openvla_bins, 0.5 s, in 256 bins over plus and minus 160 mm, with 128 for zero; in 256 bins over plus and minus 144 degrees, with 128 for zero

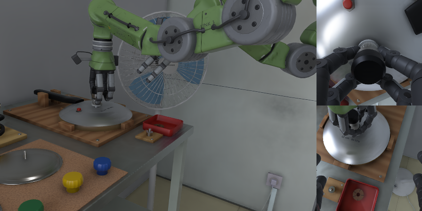R -26 -110 873, -69 65 30, 14 -29 95, 126, tips 18 -74 146, 18 74 146, -18 74 146, -18 -74 146. L -178 -23 887, -8 95 30, -45 -30 84, 19, tips 19 16 147, 18 -18 146, -18 -5 142, -18 5 142. Base. Camera 321, 8 -95 -30

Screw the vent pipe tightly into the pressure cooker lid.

128 128 128 128 128 128 255 128 128 128 128 128 128 128 128 128 128 128 128 129 130 123 127 146 134 7 128 129 129 128 127 129 128 127 129 128 129 128 128 128 128
